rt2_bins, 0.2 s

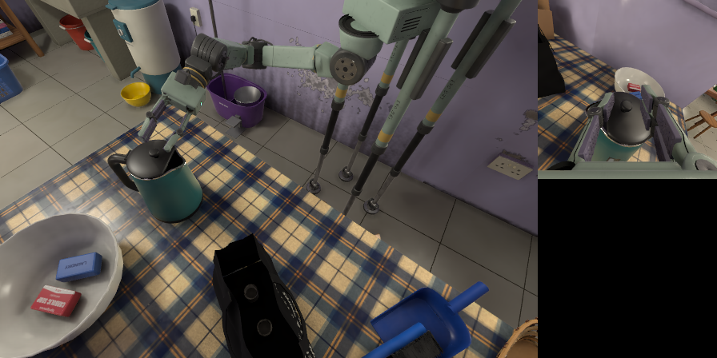R 826 88 252, 74 58 -32, 67 -64 38, 43. Camera 777 558 675, -24 -51 -82, -90 43 0

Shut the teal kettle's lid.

0 116 123 154 128 128 128 107
